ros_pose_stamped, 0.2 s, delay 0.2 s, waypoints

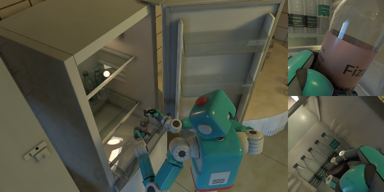R 290 277 1272, -6 96 27, 100 7 -3, 9, tips 9 21 80, 15 34 79, 3 46 83, -7 30 39, -14 27 34. L 289 302 1136, 74 -51 -45, -64 -74 -21, 47, tips 10 -3 82, 12 -62 83, 2 -58 84, -9 -59 81, -19 -60 72. Camera -506 291 2143, 73 -1 -69, -8 -99 -7
right_pose: {position: {x: 0.2901, y: 0.2773, z: 1.2723}, orientation: {x: -0.419, y: -0.434, z: -0.539, w: 0.588}}
right_gripper: {position: 0.0095}
right_thumb: {thumb_x: 0.0086, thumb_y: 0.0210, thumb_z: 0.0804}
right_index: {index_x: 0.0147, index_y: 0.0343, index_z: 0.0794}
right_middle: {middle_x: 0.0033, middle_y: 0.0464, middle_z: 0.0832}
right_ring: {ring_x: -0.0069, ring_y: 0.0303, ring_z: 0.0393}
right_little: {little_x: -0.0140, little_y: 0.0265, little_z: 0.0339}
left_pose: {position: {x: 0.2891, y: 0.3025, z: 1.1359}, orientation: {x: 0.776, y: -0.348, z: 0.518, w: 0.095}}
left_gripper: {position: 0.0471}
left_thumb: {thumb_x: 0.0097, thumb_y: -0.0025, thumb_z: 0.0820}
left_index: {index_x: 0.0124, index_y: -0.0615, index_z: 0.0834}
left_middle: {middle_x: 0.0019, middle_y: -0.0576, middle_z: 0.0838}
left_ring: {ring_x: -0.0092, ring_y: -0.0595, ring_z: 0.0809}
left_little: {little_x: -0.0194, little_y: -0.0604, little_z: 0.0716}

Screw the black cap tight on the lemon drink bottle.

right_pose: {position: {x: 0.2916, y: 0.2761, z: 1.2715}, orientation: {x: -0.436, y: -0.416, z: -0.551, w: 0.577}}
right_gripper: {position: 0.0000}
right_thumb: {thumb_x: 0.0159, thumb_y: 0.0545, thumb_z: 0.0557}
right_index: {index_x: 0.0139, index_y: 0.0321, index_z: 0.0785}
right_middle: {middle_x: 0.0023, middle_y: 0.0215, middle_z: 0.0653}
right_ring: {ring_x: -0.0064, ring_y: 0.0285, ring_z: 0.0386}
right_little: {little_x: -0.0138, little_y: 0.0262, little_z: 0.0342}
left_pose: {position: {x: 0.2927, y: 0.3022, z: 1.1378}, orientation: {x: 0.795, y: -0.233, z: 0.560, w: -0.010}}
left_gripper: {position: 0.0316}
left_thumb: {thumb_x: 0.0120, thumb_y: -0.0479, thumb_z: 0.0661}
left_index: {index_x: 0.0132, index_y: -0.0463, index_z: 0.0844}
left_middle: {middle_x: 0.0028, middle_y: -0.0396, middle_z: 0.0791}
left_ring: {ring_x: -0.0083, ring_y: -0.0512, ring_z: 0.0803}
left_little: {little_x: -0.0171, little_y: -0.0563, little_z: 0.0726}
